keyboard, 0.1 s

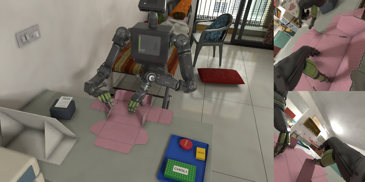R -138 825 1094, 51 58 -63, 38 -82 -43, 20, tips 16 23 126, 16 73 129, 6 44 70, -10 40 63, -21 40 56. L 17 907 1189, 1 100 -1, 75 0 66, 93, tips 15 7 124, 21 -101 125, 4 -102 125, -12 -102 122, -28 -100 105. Base. Camera 1703, 1 55 84, 100 -3 0

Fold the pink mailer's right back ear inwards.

R> d1 f3 i2 q4 j3 x12 thumb 0 -9 3 index 0 9 1 middle 0 -1 1 L> d1 f1 z2
